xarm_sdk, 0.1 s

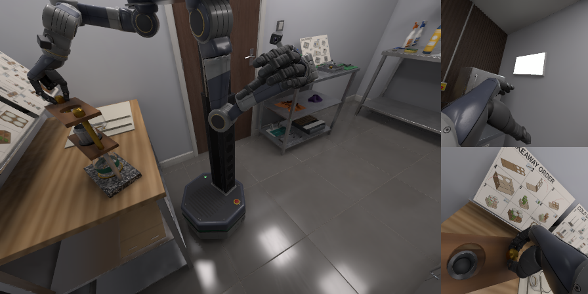R 504 -137 1178, 0 1 -100, 91 -41 0, 18, tips 13 28 124, 24 61 125, 6 61 125, -10 42 56, -22 42 51. L 239 478 1280, 92 -28 -26, -38 -63 -67, 96, tips 15 12 123, 21 -106 124, 4 -106 125, -13 -107 122, -28 -104 102. Base. Camera 497 668 1385, -53 -58 -62, -71 70 -5
right.set_servo_cartesian([503.7, -137.4, 1178.1, 180.0, -0.4, 65.8])
right.set_gripper_position(158)
right.move_thumb(13.1, 28.2, 123.7)
right.move_index(23.6, 60.7, 125.1)
right.move_middle(6.2, 61.3, 125.0)
right.move_ring(-9.9, 42.3, 56.2)
right.move_little(-21.9, 42.3, 50.9)
left.set_servo_cartesian([239.4, 477.5, 1280.3, -110.9, -43.9, -92.1])
left.set_gripper_position(850)
left.move_thumb(15.0, 12.0, 123.1)
left.move_index(21.1, -105.7, 124.2)
left.move_middle(4.0, -106.2, 125.3)
left.move_ring(-12.5, -106.9, 121.5)
left.move_little(-28.1, -104.4, 102.2)
base.move(0.0, 0.0, 0.0)

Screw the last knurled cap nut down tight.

right.set_servo_cartesian([501.8, -137.3, 1175.6, 179.9, 0.4, 39.6])
right.set_gripper_position(26)
right.move_thumb(18.5, 43.1, 119.7)
right.move_index(21.8, 52.1, 122.4)
right.move_middle(5.3, 52.4, 121.2)
right.move_ring(-10.0, 42.8, 55.7)
right.move_little(-21.4, 41.9, 51.2)
left.set_servo_cartesian([239.5, 477.5, 1280.4, -110.9, -43.8, -92.1])
base.move(-0.2, 0.1, 0.0)
